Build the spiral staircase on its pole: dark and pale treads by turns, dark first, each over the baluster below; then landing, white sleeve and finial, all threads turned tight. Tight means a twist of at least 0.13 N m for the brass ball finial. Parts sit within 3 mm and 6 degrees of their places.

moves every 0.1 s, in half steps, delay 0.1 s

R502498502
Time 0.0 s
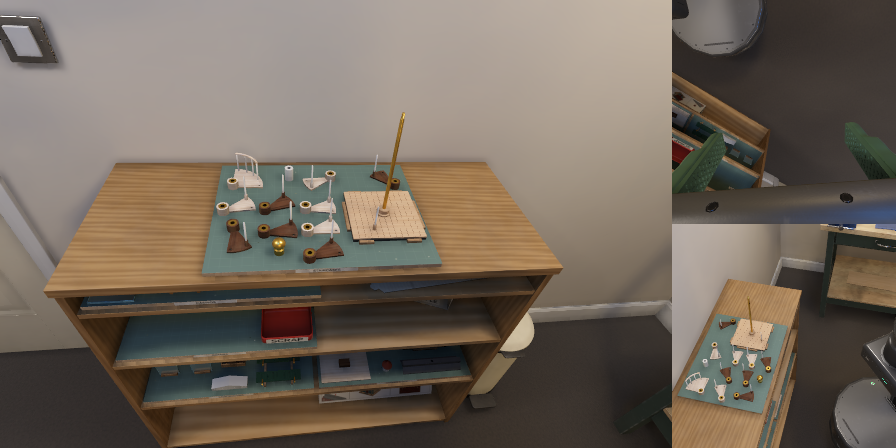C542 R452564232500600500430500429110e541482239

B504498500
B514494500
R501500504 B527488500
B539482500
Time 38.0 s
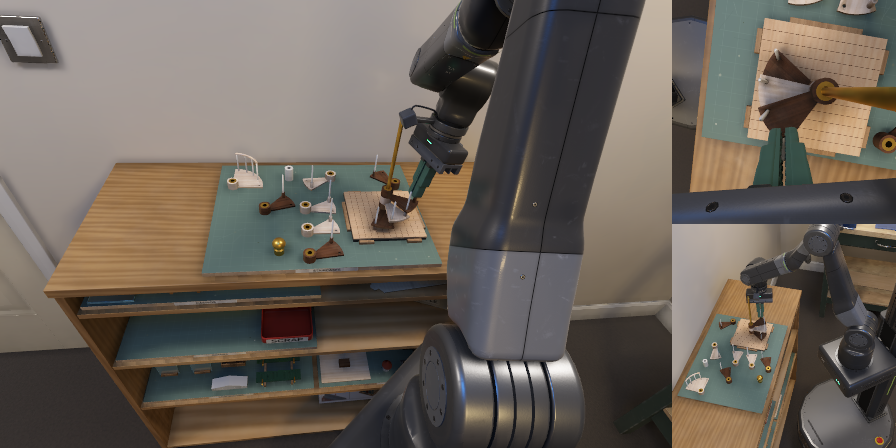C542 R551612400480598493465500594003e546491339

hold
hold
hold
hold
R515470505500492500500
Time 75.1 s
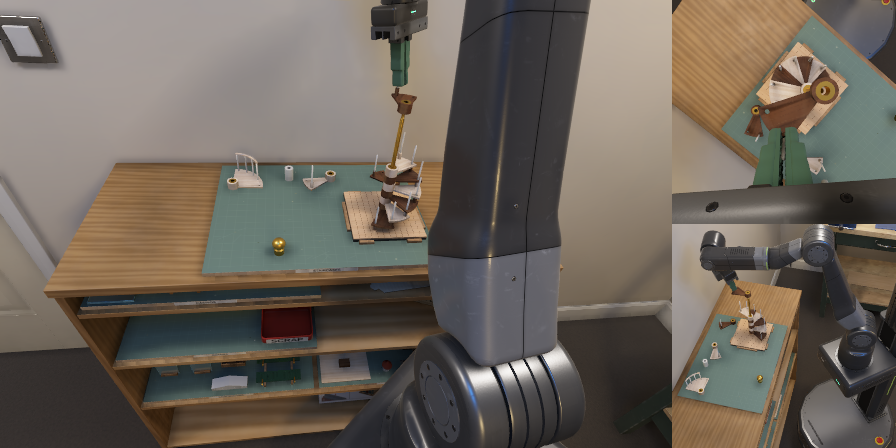C542 R537565421516598486437500422003e534491338

R500514498
R500516498
R499524496
R499532496
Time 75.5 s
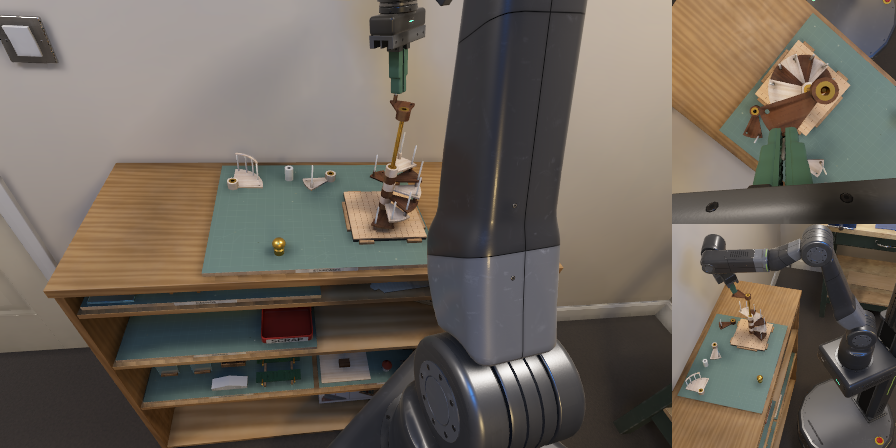C542 R537570421516598486437500423003e533492339

R500538498
R502542498
R502538498
R499530496
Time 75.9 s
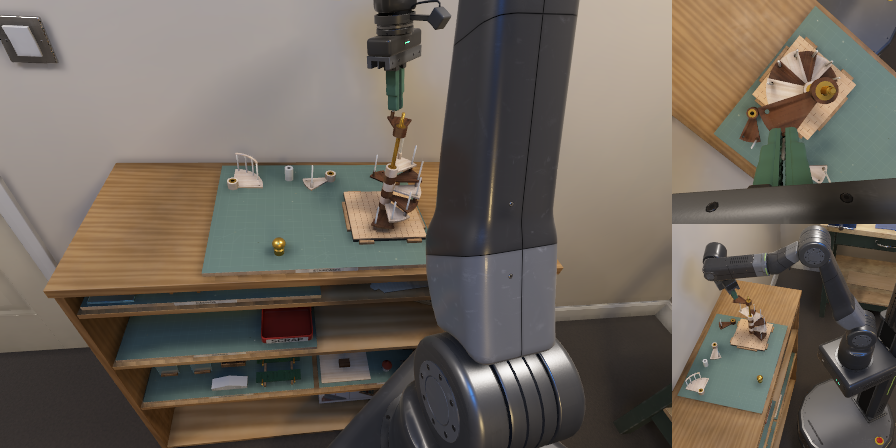C542 R537579421516598486437500423003e533493341

R499522496
R499518496
R500520498
R500524498
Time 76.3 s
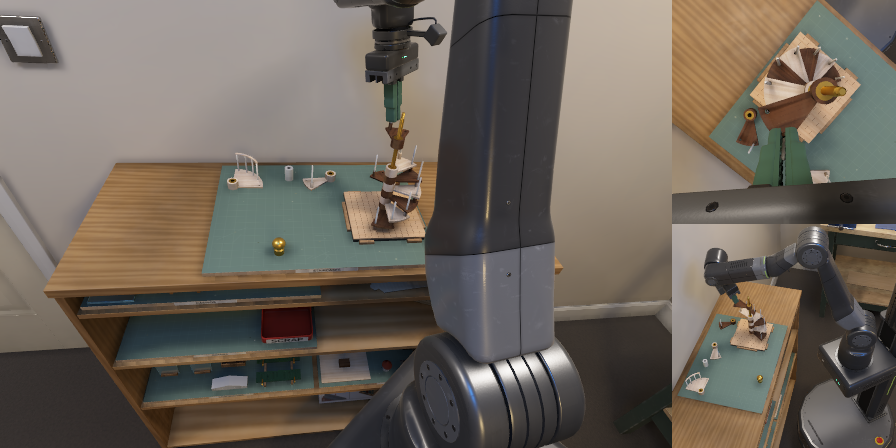C542 R537583421516598486437500422003e533494342

R502528498
R502534498500502500500
R501532496
R499526496
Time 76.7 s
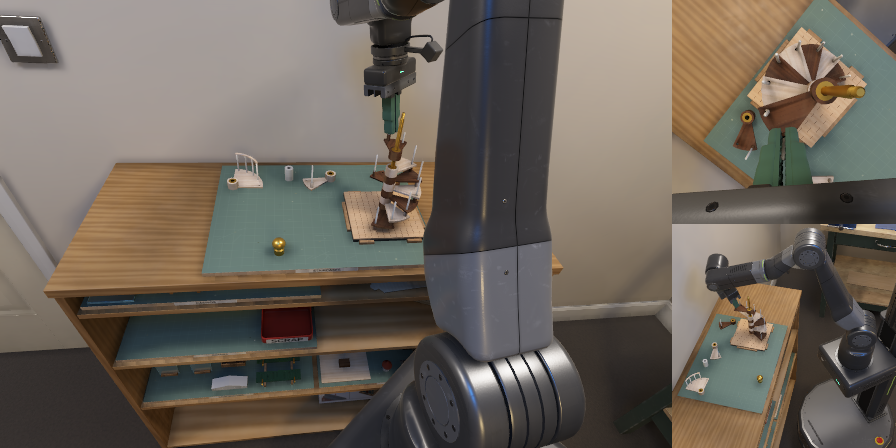C542 R537591421516598486436500423003e532495345

R499516496
R500512498
R500508498
hold
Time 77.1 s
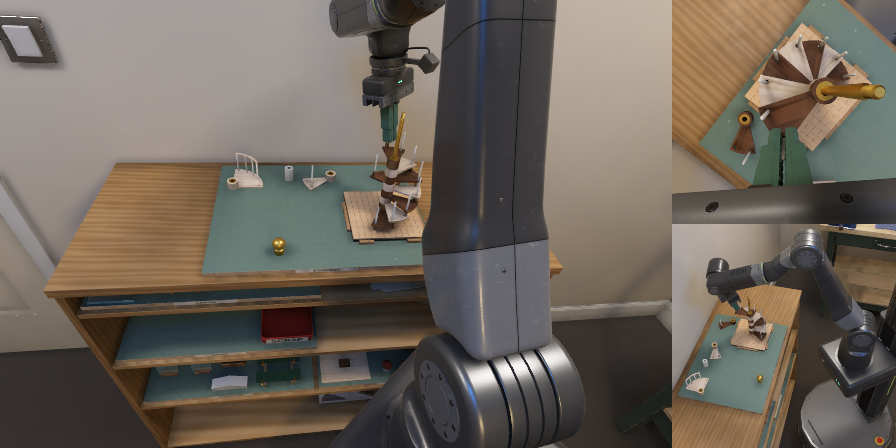C542 R537594421516598486436500423003e532496347

hold
R499500496500500500517
hold
hold
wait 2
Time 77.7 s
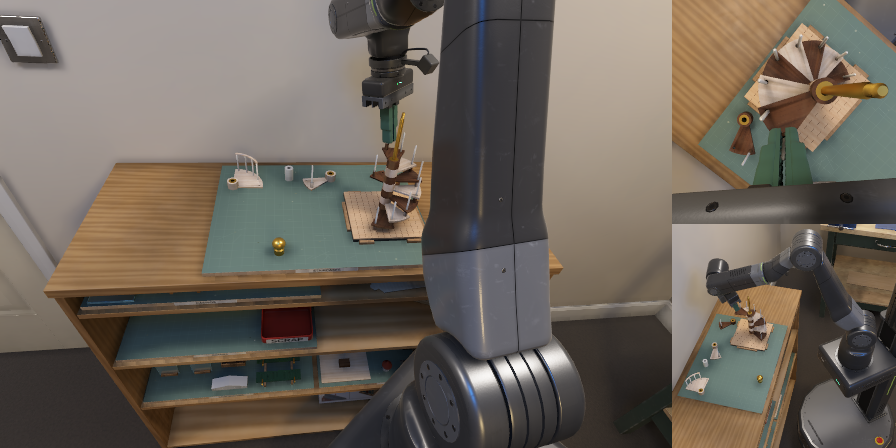C542 R537595421517598486436500423020e532496347

hold
R502496498
hold
hold
hold
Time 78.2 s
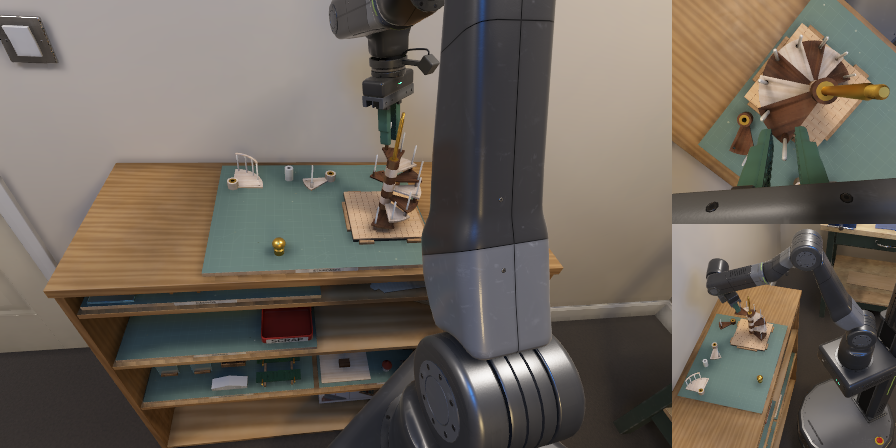C542 R537594421516598486436500423020e532496347

R485480507502488500500
R470466515502474500500
R462480517500456500500
R464506516500440500500
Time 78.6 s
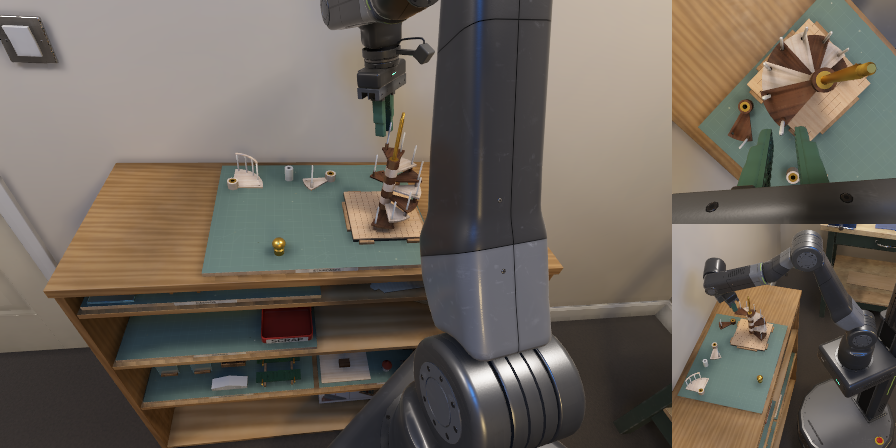C542 R533590424518598489447500415020e530496346

R462524515500432502500
R463528511500430502500
R461528507500430500500
R460528505500428500500
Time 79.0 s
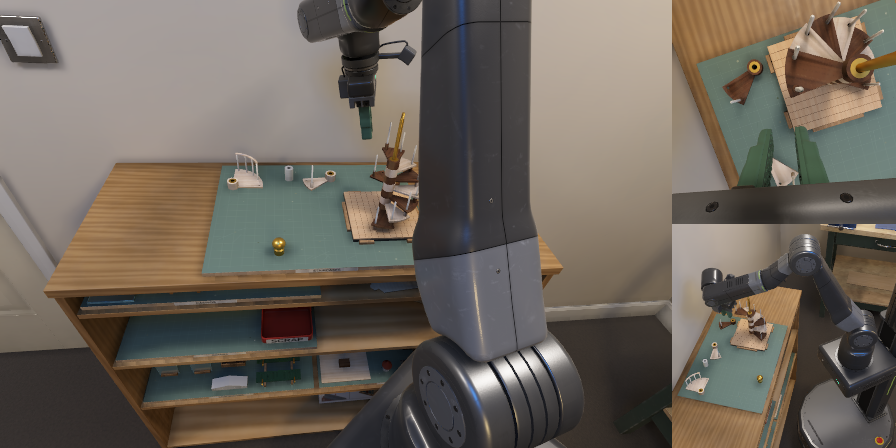C542 R524596427521598500501499400020e525497346

R456524504500428502500
R454520502500430502500
R452518502502430502500
R449520501502428502500
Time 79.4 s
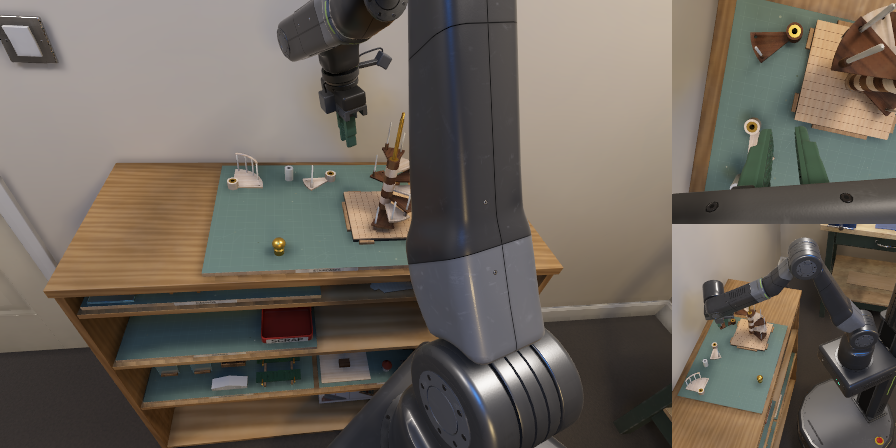C542 R514602429518598510552500414020e521497345

R449520501500428500500
R448520503500430500500
R452524504500430502500
R458526501500430502500
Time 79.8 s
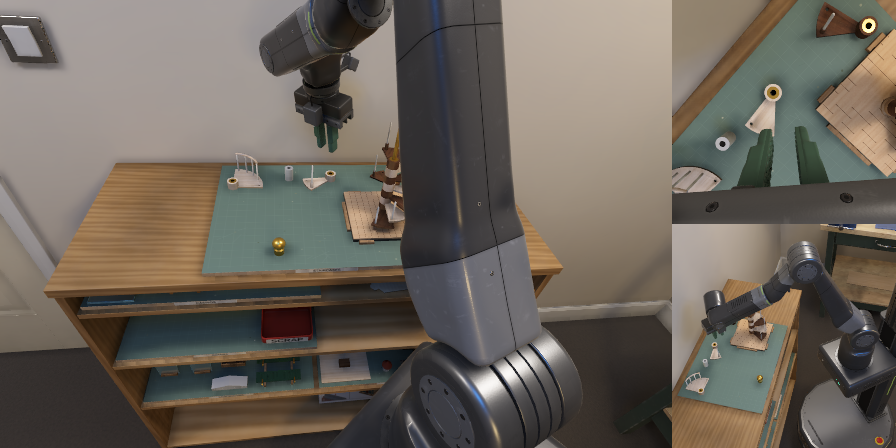C542 R503607430510598518588500452020e518498345

R467524500500432500500
R478526500500440500500
R490534500500460502500
R498544498500478502500
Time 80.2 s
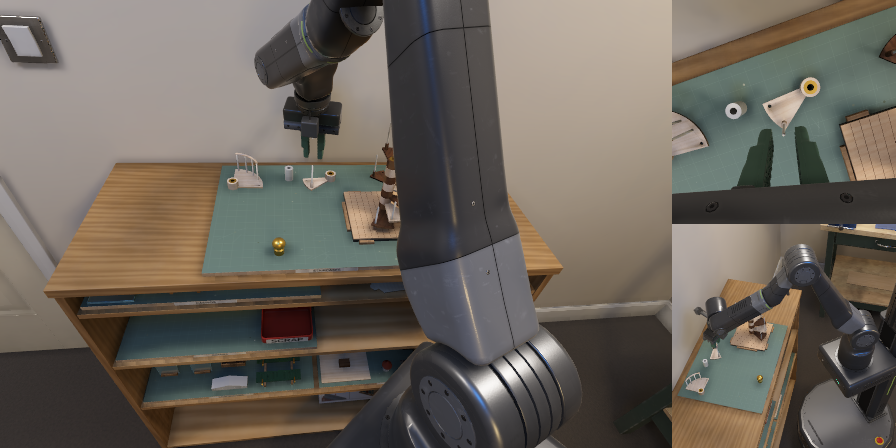C542 R498613430502598521600500492020e516500347

R500552498
R500556498500498500500
R500550498
R502536498
